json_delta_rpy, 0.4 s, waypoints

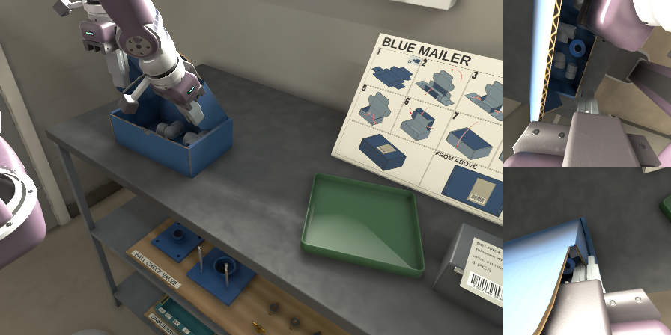R 476 -98 139, 48 2 -88, -3 -100 -4, 6. L 413 39 198, 2 1 -100, -98 -21 -2, 0. Base. Camera 27 -558 505, 65 45 -62, 59 -80 4

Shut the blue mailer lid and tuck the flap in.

{"right": {"position": {"x": 0.5, "y": 0.3, "z": -0.8}, "rotation": {"roll": -0.3, "pitch": 0.8, "yaw": 0.0}, "grip": 0.00}, "left": {"position": {"x": 21.2, "y": -33.2, "z": -9.0}, "rotation": {"roll": 0.2, "pitch": 1.6, "yaw": -7.5}}, "base": {"forward": -0.1, "left": -0.4, "turn_left": 0.0}}
